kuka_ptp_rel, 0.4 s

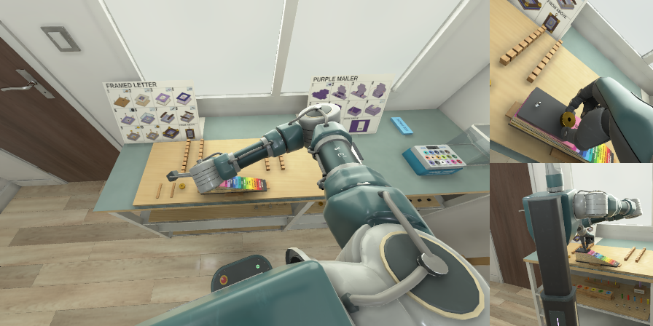R joints 74 28 -104 118 32 -92 113, 458 -8 897, 0 0 -100, 96 -26 0, 10, tips 11 29 124, 18 63 125, 6 45 69, -10 42 62, -22 41 56. Torso joints 757. Base. Head -18 56. Camera 121 -25 1466, 53 -17 -83, -31 -95 0

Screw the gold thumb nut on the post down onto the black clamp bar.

GRIP(16.0)
SET_thumb({thumb_x -3.4, thumb_y -17.6, thumb_z 3.1})
SET_index({index_x -2.6, index_y 16.9, index_z 3.8})
